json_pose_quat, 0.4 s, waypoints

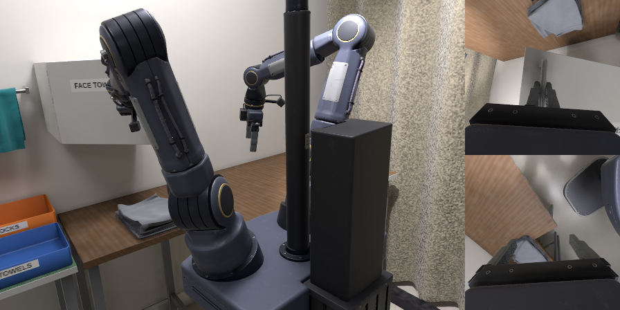R 362 -216 361, 18 0 -98, -80 58 -15, 110. L 501 88 480, 65 -55 -53, 64 77 0, 12. Base. Camera -521 578 665, 75 -60 -28, -64 -77 -6
{"right": {"position": [0.362, -0.216, 0.361], "rotation": [0.081, -0.456, 0.885, -0.041], "gripper": 0.110}, "left": {"position": [0.501, 0.088, 0.480], "rotation": [0.456, 0.300, 0.821, -0.166], "gripper": 0.012}, "base": [0.000, 0.000, 0.000]}

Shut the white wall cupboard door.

{"left": {"position": [0.526, 0.051, 0.480], "rotation": [0.454, 0.309, 0.818, -0.171], "gripper": 0.010}, "base": [0.000, 0.001, -0.001]}
